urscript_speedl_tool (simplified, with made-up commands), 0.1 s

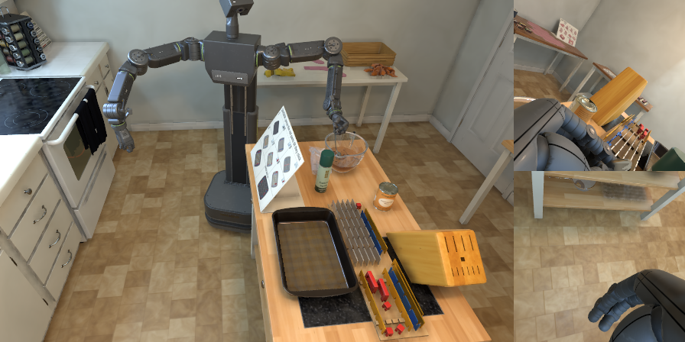R -600 912 1255, -38 85 36, 64 52 -57, 30, tips 13 18 105, 20 60 105, 5 61 105, -8 34 55, -18 33 50. L 387 792 1239, -52 20 -83, -85 -4 52, 0, tips 11 -33 103, 19 -40 104, 4 -44 105, -9 -36 47, -18 -36 43. Base. Camera 1894, 2 64 77, 100 -3 0

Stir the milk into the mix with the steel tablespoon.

right: speedl(in_tool([0.000, 0.000, 0.000, 0.00, 0.00, 0.00]), a=5)
right: rq_move(160)
right: set_thumb([0.000, 0.000, 0.000])
right: set_index([0.000, 0.000, 0.000])
right: set_middle([0.000, 0.000, 0.000])
right: set_ring([0.000, 0.000, 0.000])
right: set_little([0.000, 0.000, 0.000])
left: speedl(in_tool([0.028, -0.079, 0.114, 0.00, 0.00, 0.00]), a=5)
left: rq_move(255)
left: set_thumb([0.000, 0.000, 0.000])
left: set_index([0.000, 0.000, 0.000])
left: set_middle([0.000, 0.000, 0.000])
left: set_ring([0.000, 0.000, 0.000])
left: set_little([0.000, 0.000, 0.000])
set_base([0.000, 0.000, 0.00])
